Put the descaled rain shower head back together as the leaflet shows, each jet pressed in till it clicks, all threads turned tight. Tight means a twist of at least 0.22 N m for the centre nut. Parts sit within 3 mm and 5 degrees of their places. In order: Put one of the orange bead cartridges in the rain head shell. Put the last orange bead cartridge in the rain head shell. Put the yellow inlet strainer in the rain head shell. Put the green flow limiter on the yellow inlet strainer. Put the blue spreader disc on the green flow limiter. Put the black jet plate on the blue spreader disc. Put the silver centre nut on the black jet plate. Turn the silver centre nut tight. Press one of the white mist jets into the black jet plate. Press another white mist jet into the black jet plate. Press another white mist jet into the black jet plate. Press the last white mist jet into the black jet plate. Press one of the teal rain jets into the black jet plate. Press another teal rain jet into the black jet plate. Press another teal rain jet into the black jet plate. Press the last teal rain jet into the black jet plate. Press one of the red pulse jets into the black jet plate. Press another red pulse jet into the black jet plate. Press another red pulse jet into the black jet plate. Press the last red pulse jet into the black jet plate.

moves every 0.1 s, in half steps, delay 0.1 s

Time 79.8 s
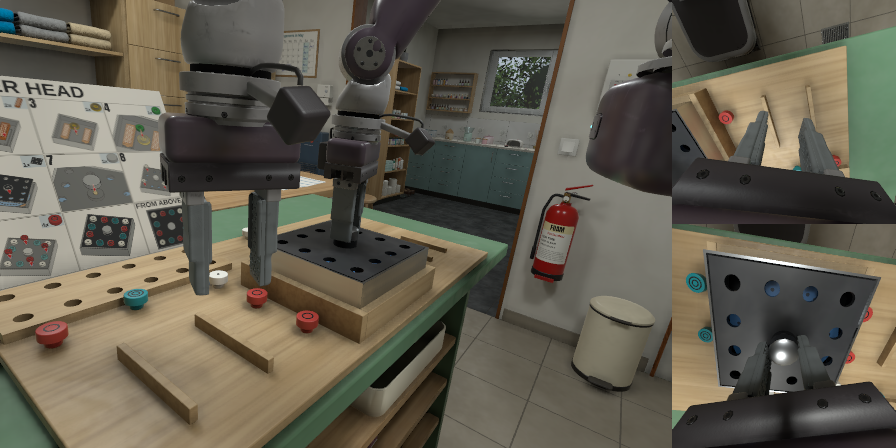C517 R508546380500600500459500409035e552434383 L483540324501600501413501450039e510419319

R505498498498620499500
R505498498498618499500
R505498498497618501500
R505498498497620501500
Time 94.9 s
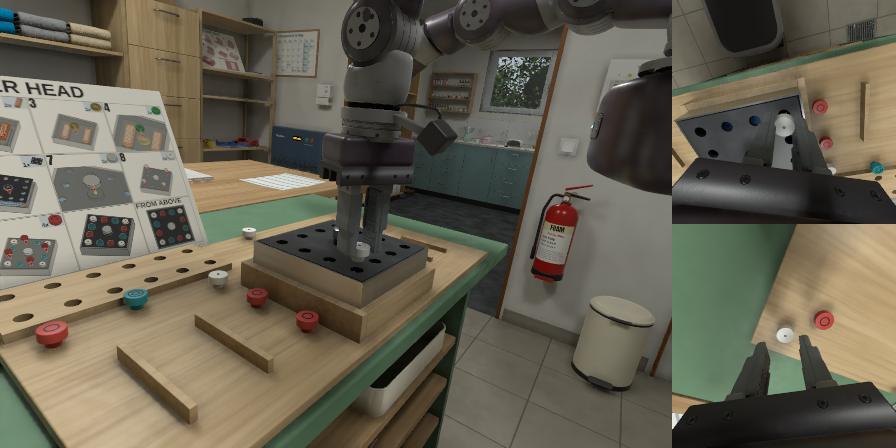C517 R511554476491600500499500400038e562459438 L511544358501600500413501450024e525419345

hold
hold
L501500498
R501502498
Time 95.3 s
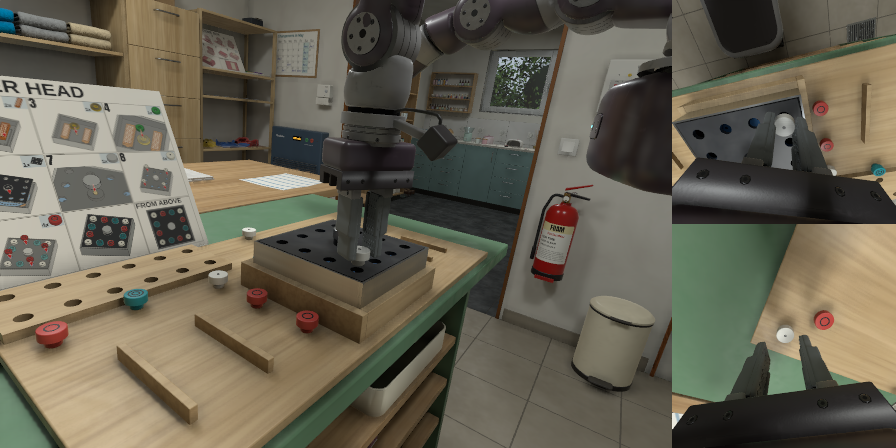C517 R511553476491600500499500400038e562459438 L512544358501600500413501450024e525419346

R499522496 L501504498
R498542493 L503508499
R500542494 L503514499
R501530498 L503518499
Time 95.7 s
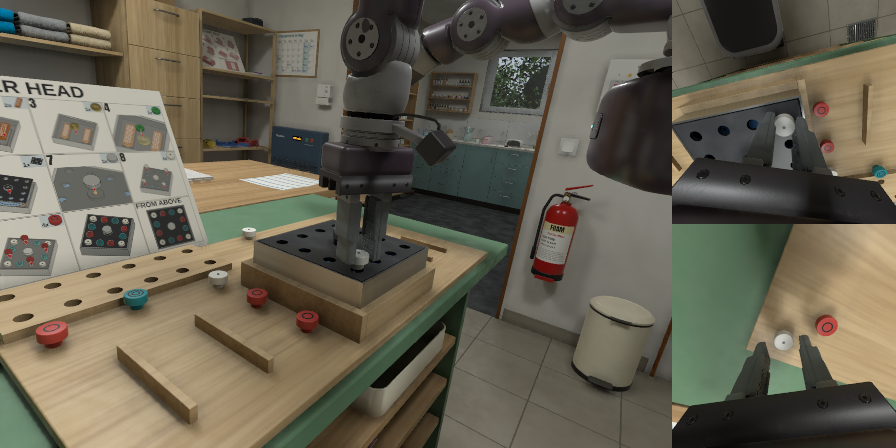C517 R511560475492600500499500400038e561463438 L511546358501600500413501450024e524420346

R501518498 L503520499
R501510498 L501516498
L501518498
L501522498
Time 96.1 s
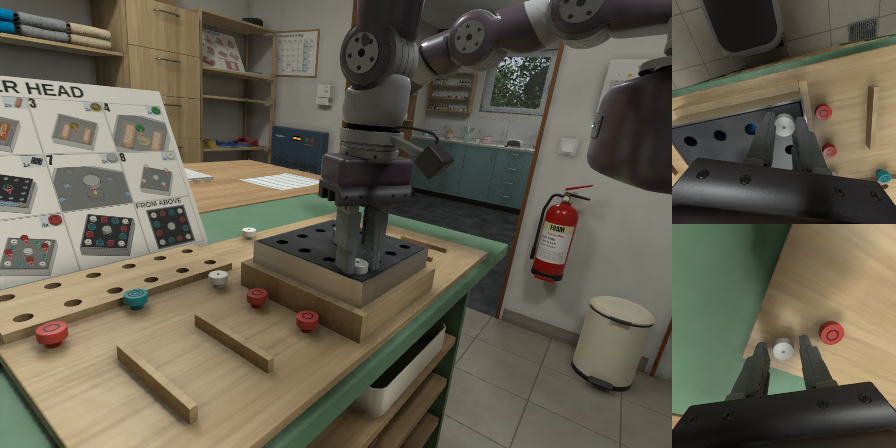C517 R511563475491600500499500400038e561468438 L512548358501600501413501450024e523423347

hold
hold
L503510497
L503500497
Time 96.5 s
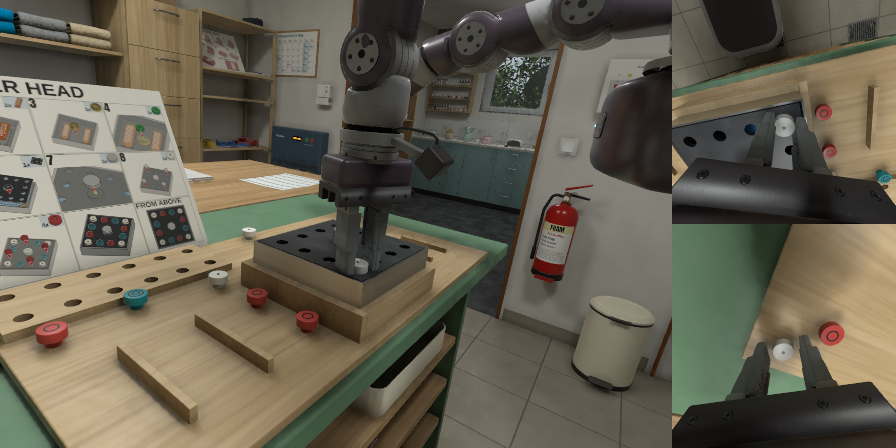C517 R511564475491600500499500400038e561469438 L512549358501600501413501450024e522424347

L503498497
hold
hold
hold
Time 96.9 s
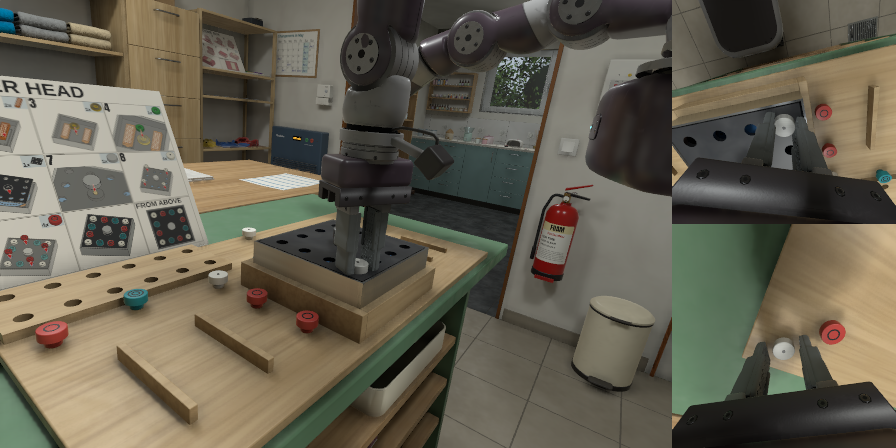C517 R511564475491600500499500400038e561469438 L512549358501600501413501450024e523423347

hold
hold
R503498497
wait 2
R503498497500500500475 L503498497500500500510
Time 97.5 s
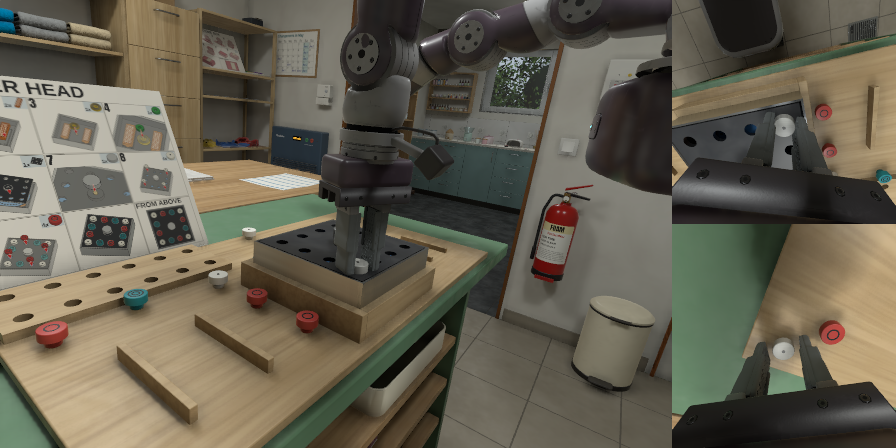C517 R511564475491600500499500400038e561468438 L512549358501600501413501450024e523423347

L503498497500500500506
hold
hold
R503494497 L498494499
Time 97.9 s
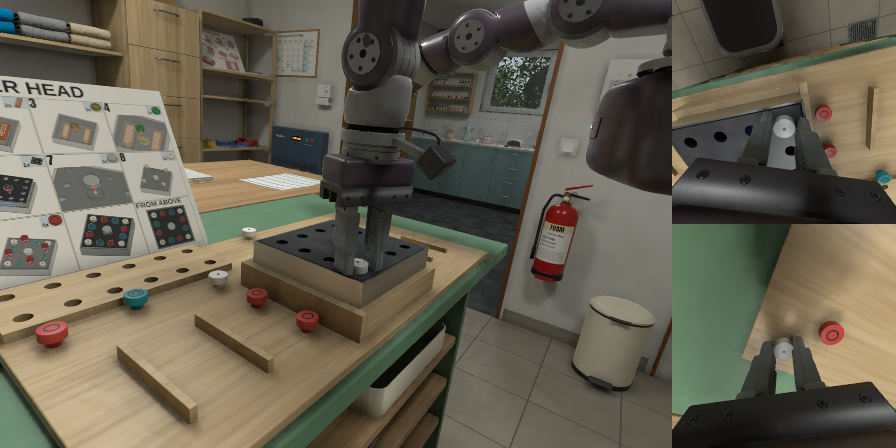C517 R511564475491600500499500400024e561468438 L512549357501600501413501450030e523423347

R505472493 L497472501
R506446483 L490450503500496500507
R512426453 L456452512500482500500
R519422422 L414468522500466500500
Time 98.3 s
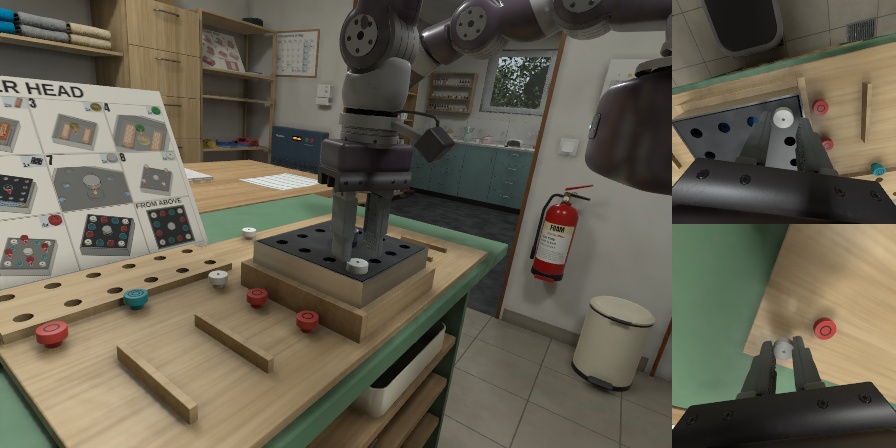C517 R511560474491600500499500400024e561461437 L511545358500600501413501450032e525419345

R523434398 L390490529500458500500
R525456386 L385506531500456500500
R528470378 L382514535499454502500
R529480377 L386518534501454503500
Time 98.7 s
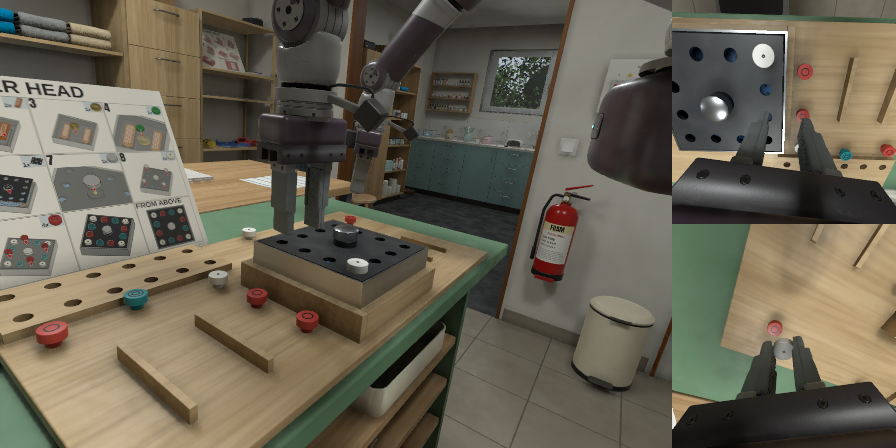C517 R515545454491600501499501400024e562438427 L490540364501600500432501427037e517422345

R531486375 L398534530501460503500
R531492375 L415548523501466503500
R530494373 L450552514501480503500
R530496373 L483544507
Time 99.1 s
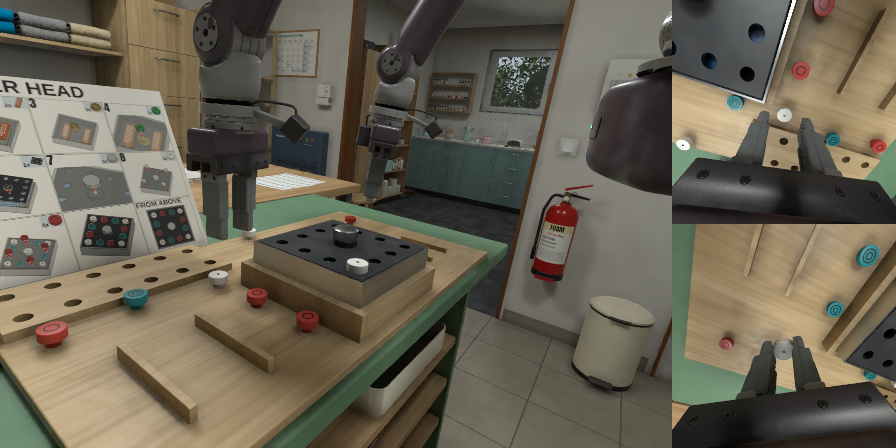C517 R521542428491600501499501400024e563427412 L468547371501600500456501410037e505436347

R531496375 L499524502
R531496375496498501500 L504508499
R530496379 L504500499499500502500
R527498389
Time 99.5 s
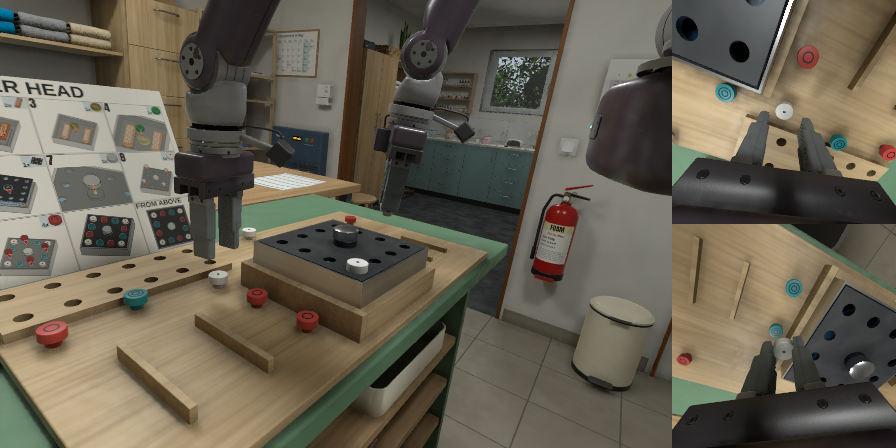C517 R527541402491600501500501400024e564422396 L465553372500600501459501409037e503442348

R519506416498500499500
R513514445
R507518473
R503516491
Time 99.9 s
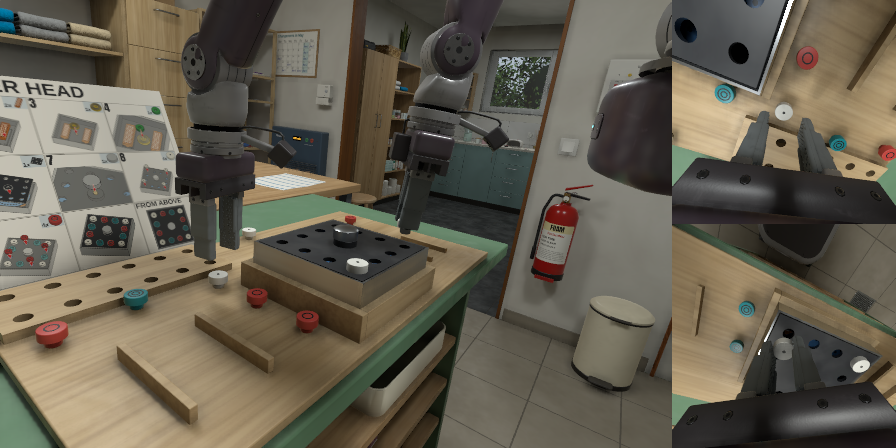C517 R531542384491600500500500400024e565421385 L465553372500600501459500409037e503443349

R503508499
hold
hold
hold
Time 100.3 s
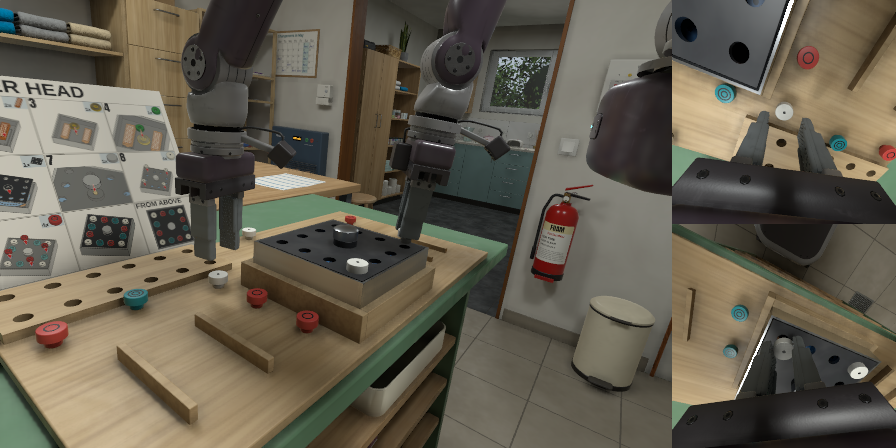C517 R531545383491600500500500400024e564423384 L465553372500600501459500409037e503442349

hold
R501500503
L504498501
R504498501
hold
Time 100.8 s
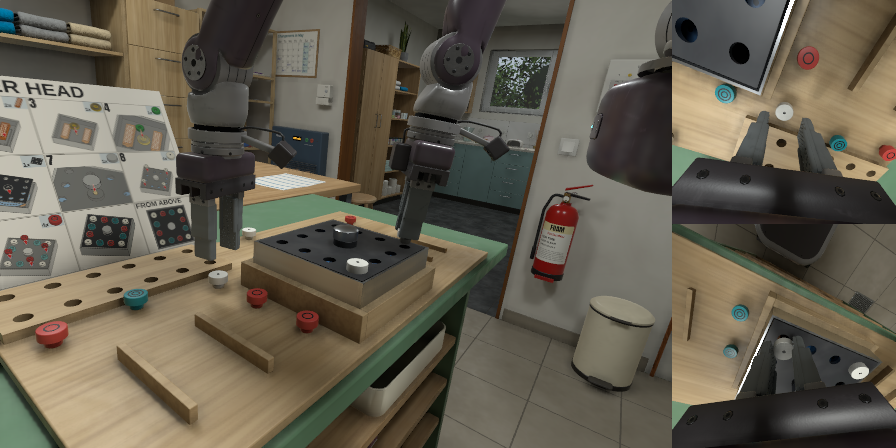C517 R531545383491600500500500400024e563423385 L465553372500600501459500409037e503442349

L502496501
hold
R502502501 L502510501
R502506501 L503534499
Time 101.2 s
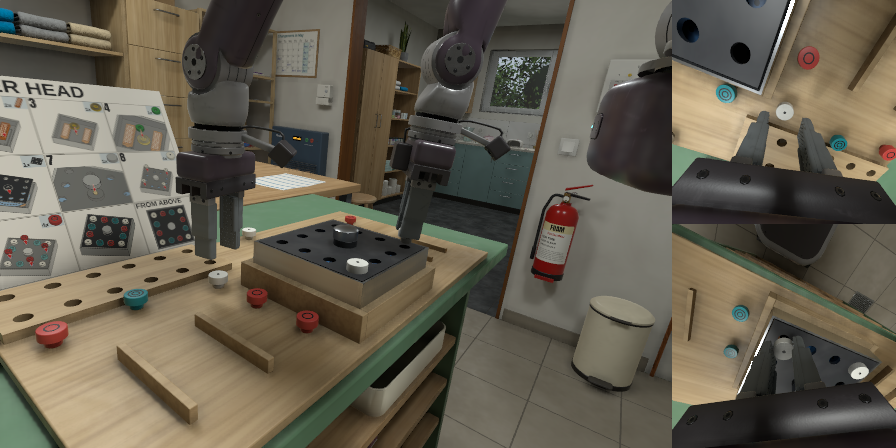C517 R531545383491600500500500400024e564423385 L465553372500600501459500409037e503442349

R500512500 L503544497
R501516498 L503536499
R503518499 L503524499
R503518499 L503512499
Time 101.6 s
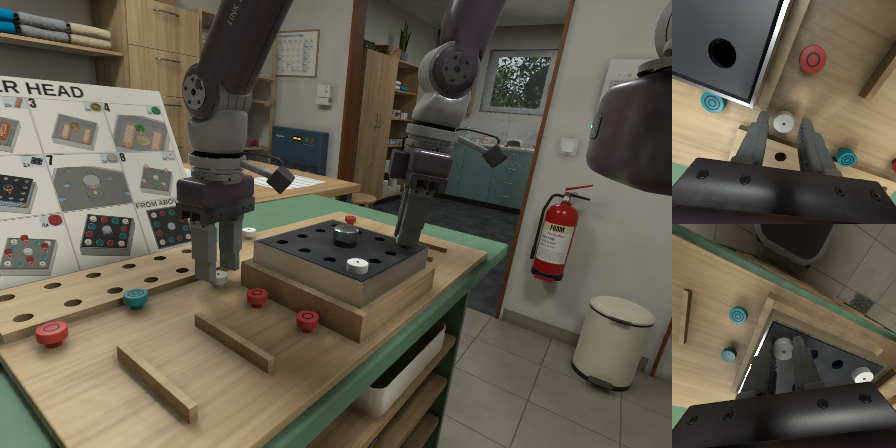C517 R531548383492600500500500400024e562425385 L465562372500600500459500409037e502449349

R502516501 L502504501
R502522501 L502502501
R502524501
hold
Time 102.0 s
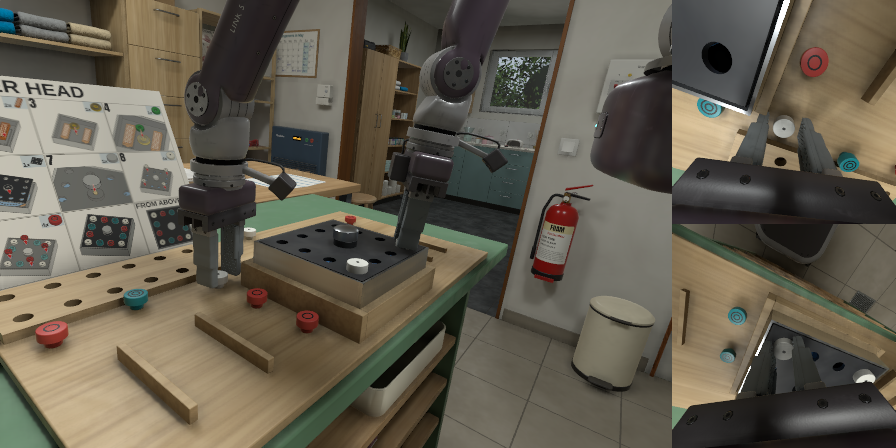C517 R531549383490600500500500400024e561426385 L466563372500600501459500409037e501451350

R503516499
R503504499
R503500499
R503498499
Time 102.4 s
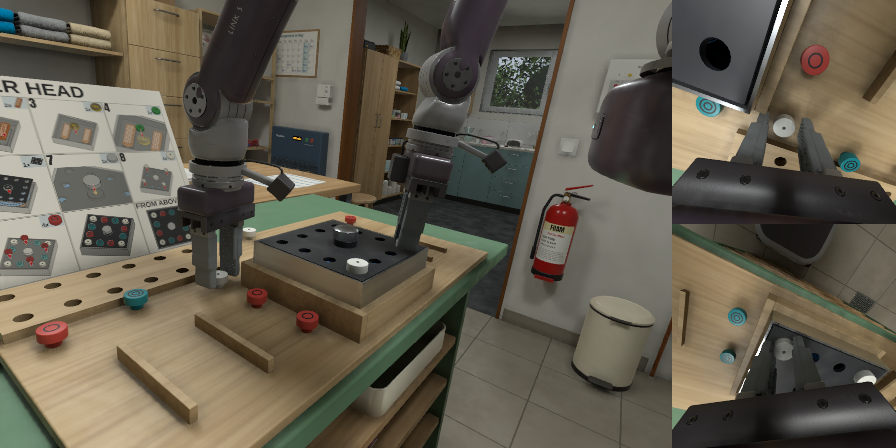C517 R531549383491600500500500400024e561427385 L465563372500600501459500409037e501451350

hold
hold
hold
R503498499500500500510 L503498499500500500475
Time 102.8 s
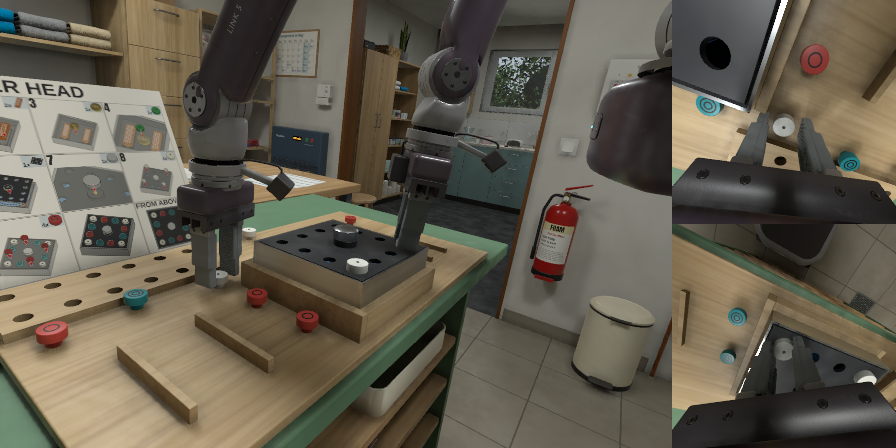C517 R531549383491600500500500400024e561426384 L465563372500600501459500409037e502450349

R503498499500500500507
hold
hold
R504484501 L504482501
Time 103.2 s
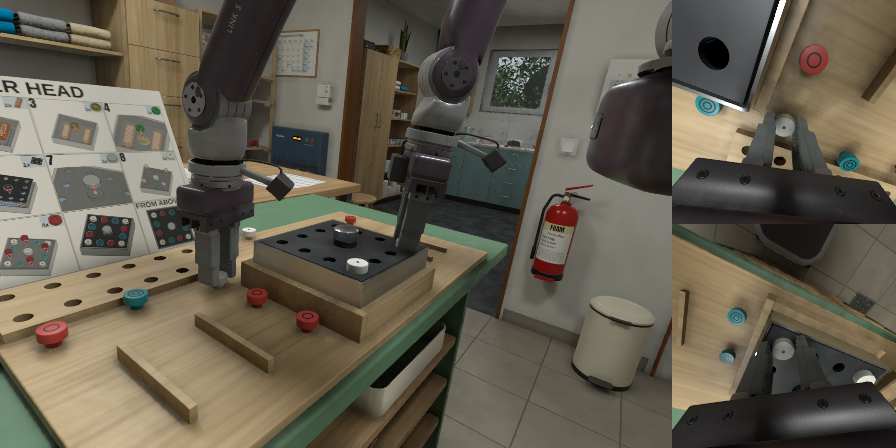C517 R531549383491600500500500400031e561426384 L465563372500600501459501409024e502450349

R505458504500498500500 L504450501
R518446528503482499500 L509412503
R542454568503454497500 L523384506
R559474597504434495500 L553398512
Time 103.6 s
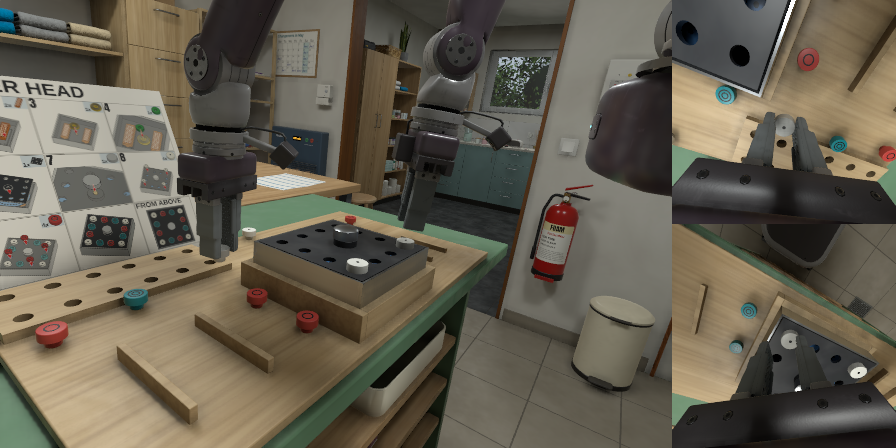C517 R533541387492600500510501400031e565420386 L466550372499600501459501409024e504442348

R564494612506426494500 L592442522
R566506613507424492500 L600486525
R564508607505426491500 L574512518
R553506591505436493500 L542522508
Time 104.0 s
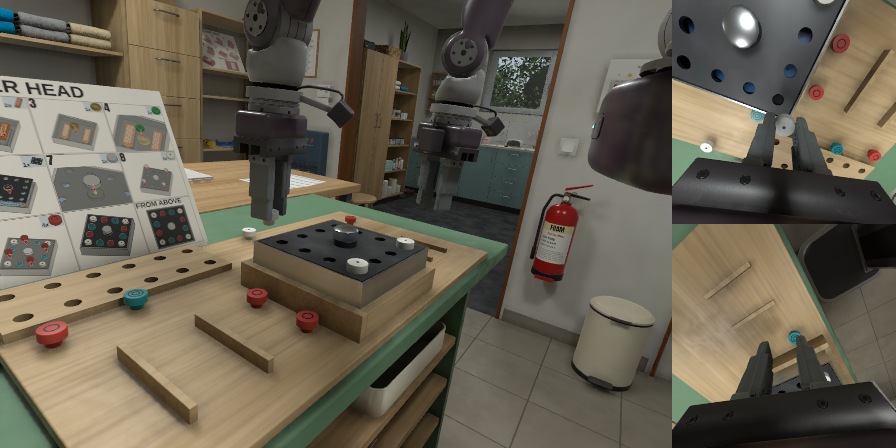C517 R545539407496600499554501416031e572417401 L481540375499600500459500409024e515427350

R538504566504454495500 L518522502
R523502536503474497500 L505514498
R512500515
R505500504503498499500
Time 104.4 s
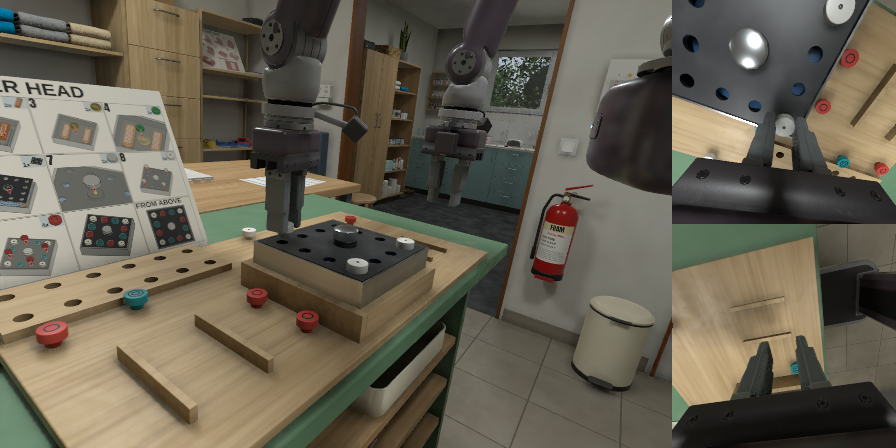C517 R553540421500600499581500441031e575417411 L486544377500600500459500409024e516428352

hold
hold
L500504500
R501498498 L498510499
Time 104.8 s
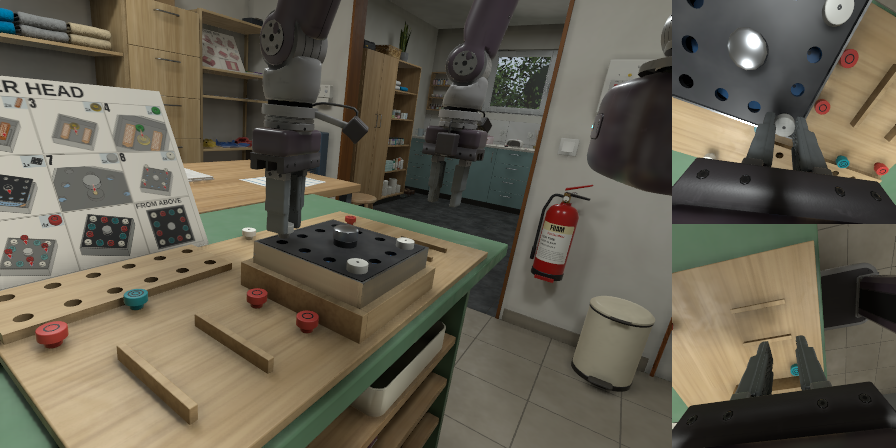C517 R553540421500600499581500441031e575417411 L486544376500600501459501409024e516428352

L500516500
L501518498
L503518499
L503516499
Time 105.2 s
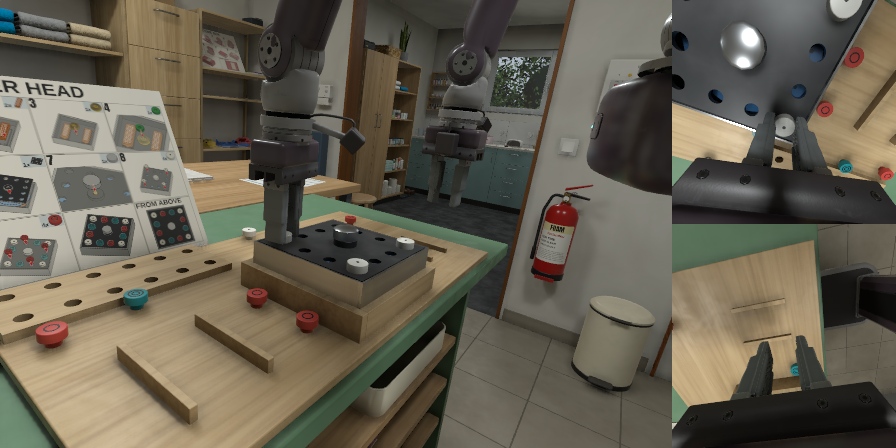C517 R553540421500600500581500441031e575417411 L486548376500600500459500409024e514431353

L503520499
L503524499
L503526499
L503522499
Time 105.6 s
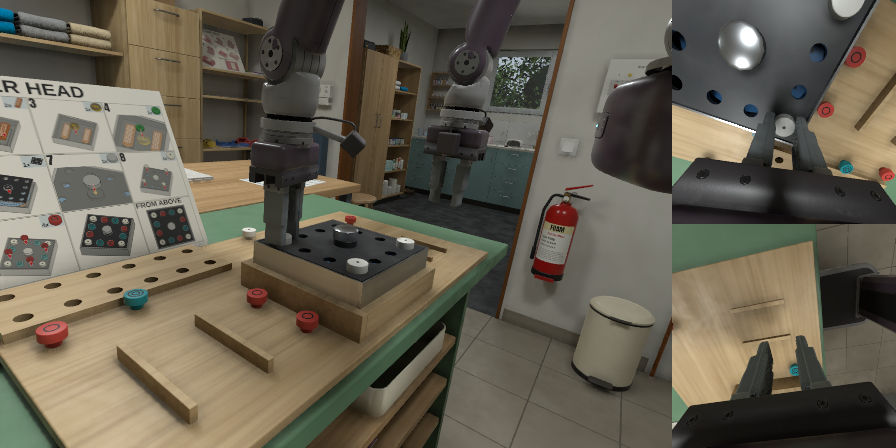C517 R554540421500600500581500441031e575417411 L486549376499600501459500409024e514432353

L503512499
L503502499
L503500499
hold
hold
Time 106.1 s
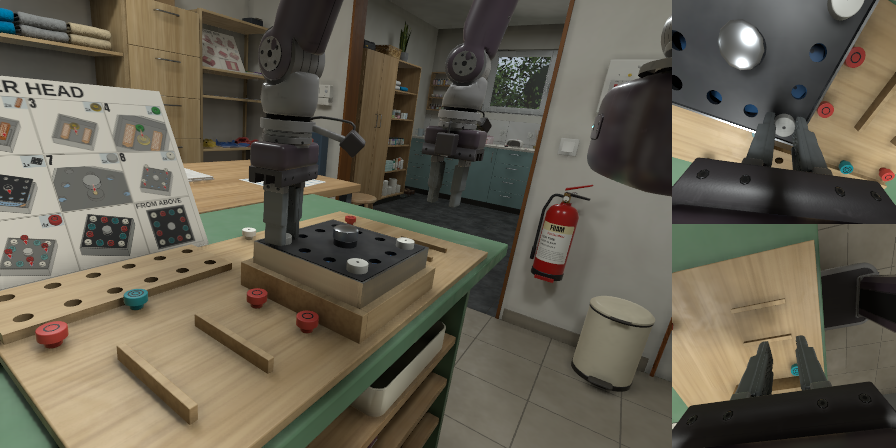C517 R553540421500600500581500441031e575417411 L486549376500600500459500409024e514432353

L503498499
hold
hold
hold
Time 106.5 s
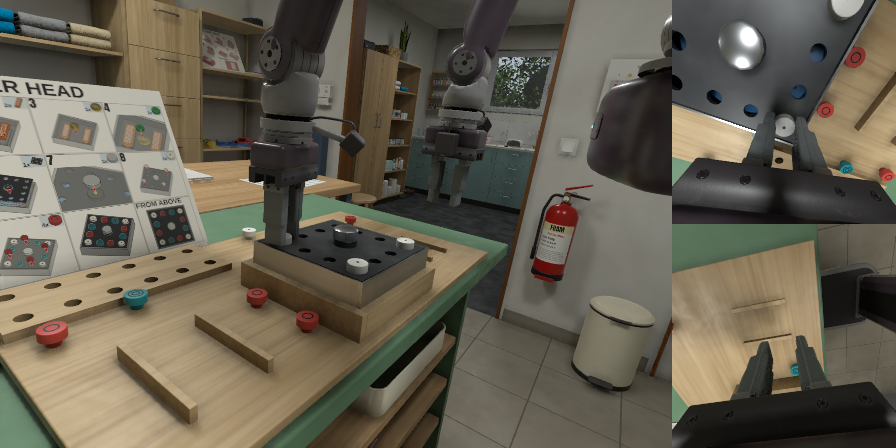C517 R553540421500600500581500441031e575417411 L486549376500600500459500409024e514432353

L503498499500500500510
L503498499500500500506
hold
hold
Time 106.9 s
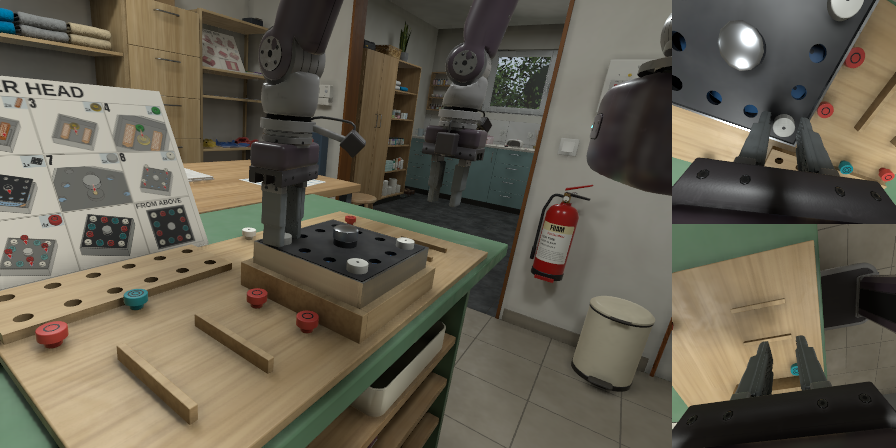C517 R553540421500600500581500441031e575417411 L486548376500600500459500409030e514432353

L501496498
L500478500
L499456504502500501507
L485456537503504503500
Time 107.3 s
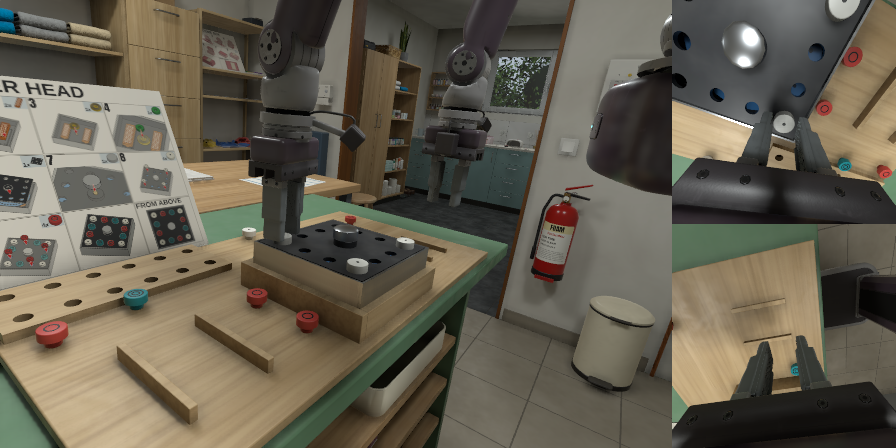C517 R553540421500600500581500441031e575417411 L486545377500600501459501409032e515430352

L464472577506510508500
L451496602507512511500
L447514607508514513500
L446524606508514513500
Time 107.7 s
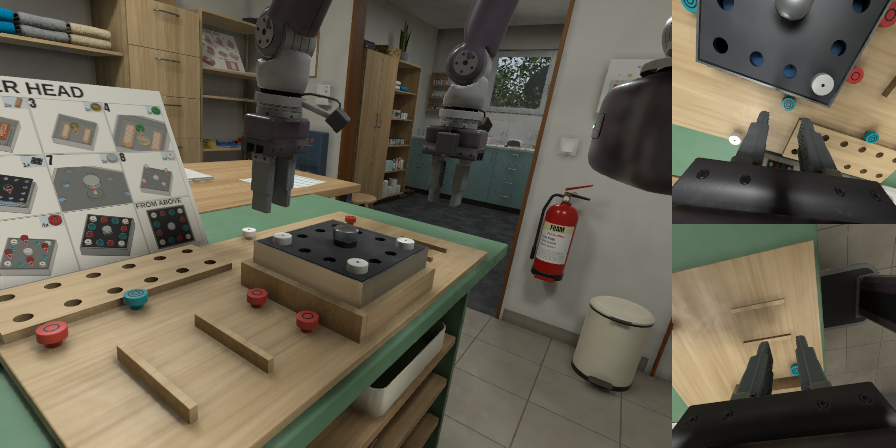C517 R553540421500600500581500441031e575417411 L478542393494600505453501412037e516432357

L448524605510514514500
L451526602510512514500
L453528596507512515500
L465530570506510513500
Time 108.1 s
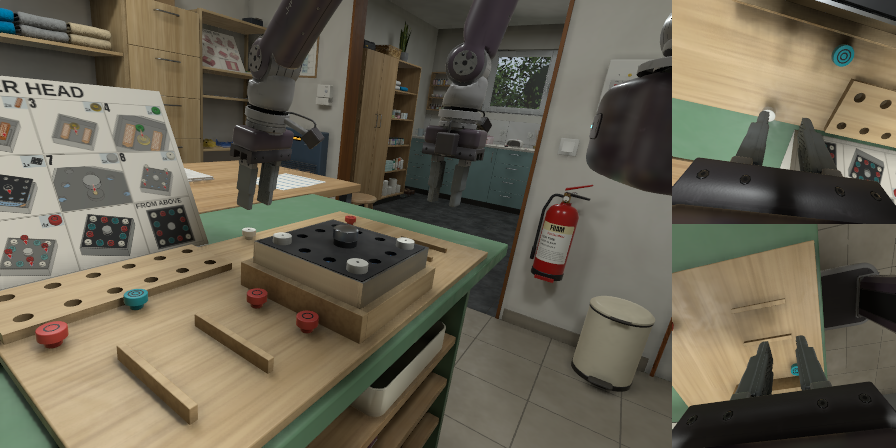C517 R553540421500600500581500441031e575417410 L467547416486598511444501417037e514448366

L480532539
L492522516503502503500
hold
hold
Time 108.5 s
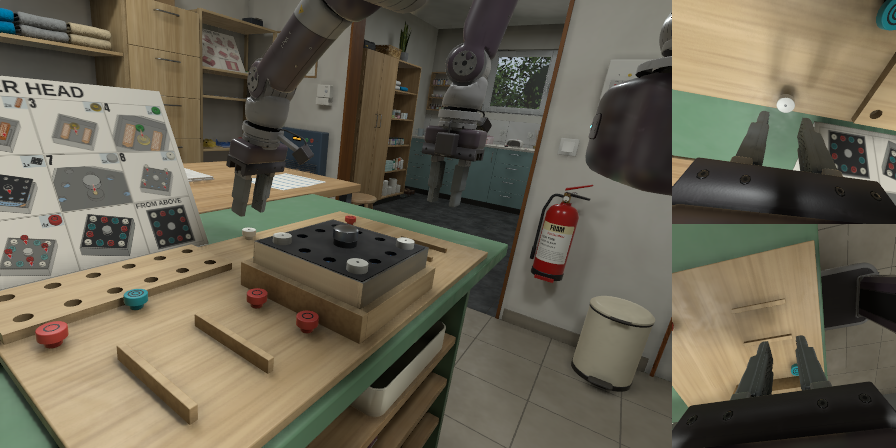C517 R553540421500600500581500441031e575417410 L463553424483598513441500419037e513463370

hold
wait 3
L501498498
hold
hold
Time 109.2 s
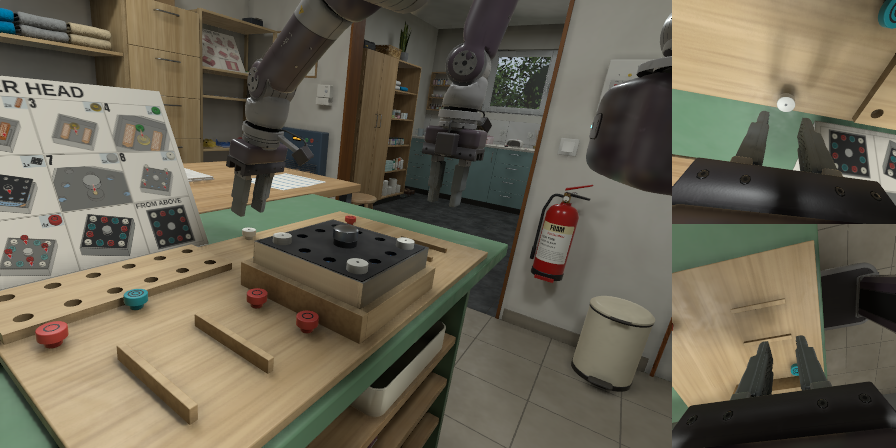C517 R553540421500600500581500441031e575417411 L463553424482597514441500419037e513463370

L501522498
L501544498
L501544498
L501530498
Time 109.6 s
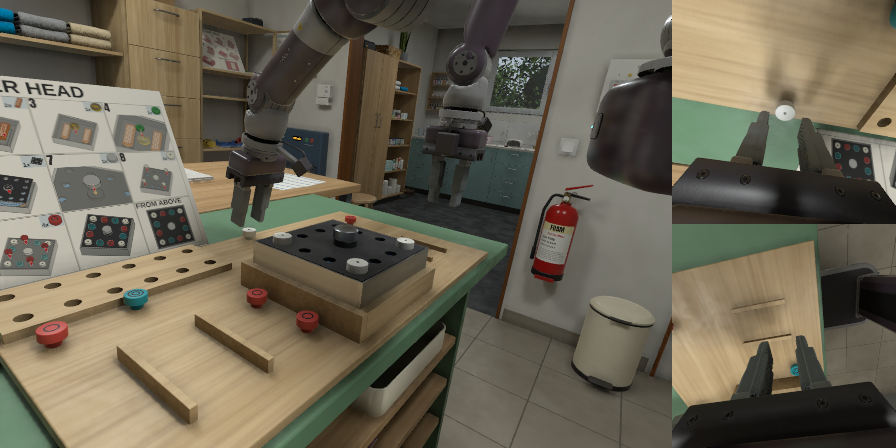C517 R553540421500600500581500441031e575417411 L463559424482598513441500419037e513468371

L503518497
L503510497
hold
L503500499502500501475
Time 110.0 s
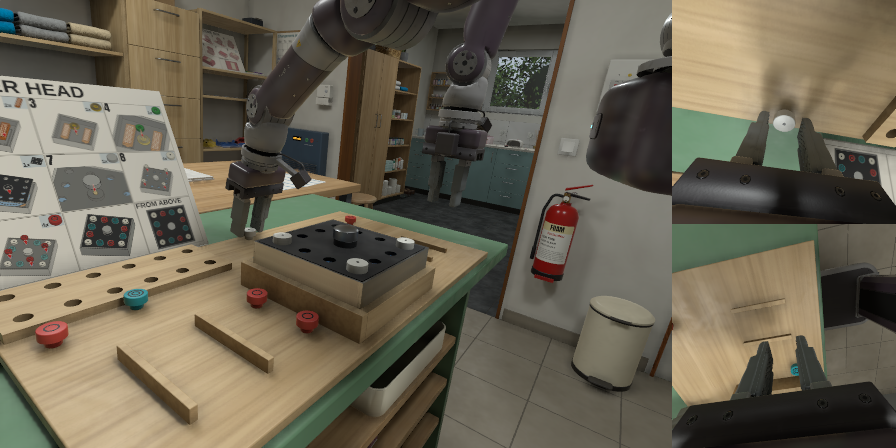C517 R553540421500600500581500441031e575417411 L463563424482597514441500419037e513473370

hold
L501498498
hold
L503492497
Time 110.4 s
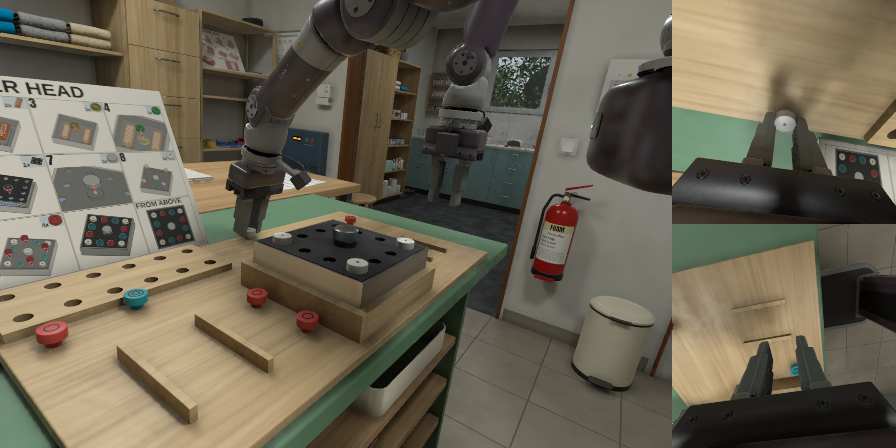C517 R553540421500600500581500441031e575417411 L463563424482597514441501419024e513473370

L511468493
L521440488
L552424474
L585422458498500499500
